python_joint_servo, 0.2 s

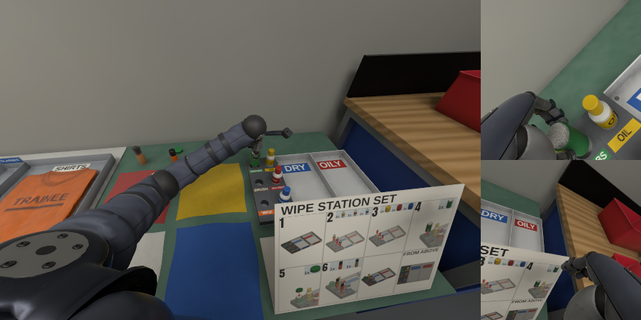R joints 110 78 -69 133 -89 95 -125, 390 -290 332, 0 0 -100, 100 0 0, 96, tips 15 -12 123, 21 106 124, 4 106 125, -13 107 122, -28 104 102. L joints 51 27 -43 94 21 -96 55, 630 190 93, 0 0 -100, -94 -33 0, 33, tips 15 -23 124, 24 -71 125, 5 -71 125, -10 -43 56, -22 -42 51. Torso joints 670. Base. Head 24 44. Camera 126 33 565, 66 29 -69, 41 -91 0
right.servo_j([1.924, 1.367, -1.209, 2.330, -1.562, 1.666, -2.190])
right.gripper.move(0.096)
right.move_thumb(0.015, -0.012, 0.123)
right.move_index(0.021, 0.106, 0.124)
right.move_middle(0.004, 0.106, 0.125)
right.move_ring(-0.013, 0.107, 0.122)
right.move_little(-0.028, 0.104, 0.102)
left.servo_j([0.882, 0.463, -0.748, 1.649, 0.362, -1.671, 0.967])
left.gripper.move(0.033)
left.move_thumb(0.015, -0.023, 0.124)
left.move_index(0.024, -0.071, 0.125)
left.move_middle(0.005, -0.071, 0.125)
left.move_ring(-0.010, -0.043, 0.056)
left.move_little(-0.022, -0.042, 0.051)
torso.move(0.670)
base.move(0.000, 0.000, 0.000)
head.move(0.419, 0.767)

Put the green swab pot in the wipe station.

left.servo_j([0.876, 0.465, -0.748, 1.648, 0.359, -1.663, 0.968])
left.gripper.move(0.018)
left.move_thumb(0.017, -0.044, 0.118)
left.move_index(0.022, -0.060, 0.122)
left.move_middle(0.006, -0.061, 0.122)
left.move_ring(-0.011, -0.043, 0.055)
left.move_little(-0.021, -0.041, 0.051)
head.move(0.417, 0.767)
